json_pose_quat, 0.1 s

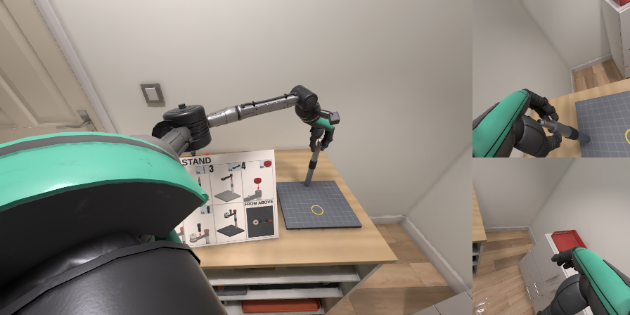R 386 -299 389, 0 0 -100, 100 0 0, 96, tips 15 -12 123, 21 106 124, 4 106 125, -13 107 122, -28 104 102. L 627 311 215, -1 1 -100, -97 23 2, 19, tips 14 -30 124, 24 -63 125, 6 -64 124, -10 -42 56, -22 -41 51. Base. Head 52 36. Camera 77 68 593, 47 63 -61, 78 -62 -4
{"right": {"position": [0.386, -0.299, 0.389], "rotation": [0.001, -0.707, -0.707, 0.000], "gripper": 0.096, "thumb": [0.015, -0.012, 0.123], "index": [0.021, 0.106, 0.124], "middle": [0.004, 0.106, 0.125], "ring": [-0.013, 0.107, 0.122], "little": [-0.028, 0.104, 0.102]}, "left": {"position": [0.627, 0.311, 0.215], "rotation": [0.003, 0.619, -0.785, -0.008], "gripper": 0.019, "thumb": [0.014, -0.030, 0.124], "index": [0.024, -0.063, 0.125], "middle": [0.006, -0.064, 0.124], "ring": [-0.010, -0.042, 0.056], "little": [-0.022, -0.041, 0.051]}, "base": [0.000, 0.000, 0.000], "head": [0.901, 0.628]}

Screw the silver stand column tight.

{"right": {"position": [0.386, -0.299, 0.388]}, "left": {"position": [0.629, 0.311, 0.214], "rotation": [0.000, 0.782, -0.623, -0.008], "gripper": 0.018, "thumb": [0.015, -0.030, 0.124], "index": [0.024, -0.062, 0.125], "ring": [-0.011, -0.043, 0.056], "little": [-0.021, -0.041, 0.051]}}
